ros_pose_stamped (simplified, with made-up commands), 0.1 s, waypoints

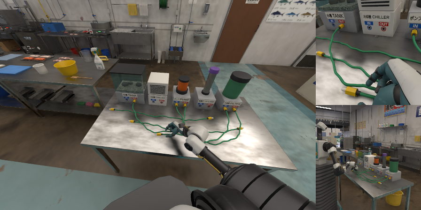R 395 -251 53, 23 64 -74, 92 -38 -5, 21, tips 15 22 124, 15 72 126, 6 43 75, -10 41 66, -21 39 59. Base. Head -24 42. Camera 82 -39 659, 66 -30 -69, -41 -91 1
pose: {position: {x: 0.3952, y: -0.2515, z: 0.0529}, orientation: {x: -0.779, y: -0.511, z: -0.289, w: 0.219}}
gripper: {position: 0.0205}
thumb: {thumb_x: 0.0152, thumb_y: 0.0222, thumb_z: 0.1241}
index: {index_x: 0.0152, index_y: 0.0721, index_z: 0.1257}
middle: {middle_x: 0.0058, middle_y: 0.0434, middle_z: 0.0746}
ring: {ring_x: -0.0096, ring_y: 0.0406, ring_z: 0.0659}
little: {little_x: -0.0212, little_y: 0.0394, little_z: 0.0592}
base: {forward: 0.0000, left: 0.0000, turn_left: 0.000}
head: {pan: -0.420, tilt: 0.733}

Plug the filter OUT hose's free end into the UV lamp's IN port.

pose: {position: {x: 0.4022, y: -0.2431, z: 0.0513}, orientation: {x: -0.778, y: -0.512, z: -0.292, w: 0.219}}
gripper: {position: 0.0045}
thumb: {thumb_x: 0.0152, thumb_y: 0.0332, thumb_z: 0.1241}
index: {index_x: 0.0162, index_y: 0.0591, index_z: 0.1257}
middle: {middle_x: 0.0057, middle_y: 0.0435, middle_z: 0.0748}
ring: {ring_x: -0.0096, ring_y: 0.0408, ring_z: 0.0659}
little: {little_x: -0.0210, little_y: 0.0394, little_z: 0.0592}
base: {forward: 0.0002, left: 0.0005, turn_left: 0.000}
head: {pan: -0.418, tilt: 0.733}
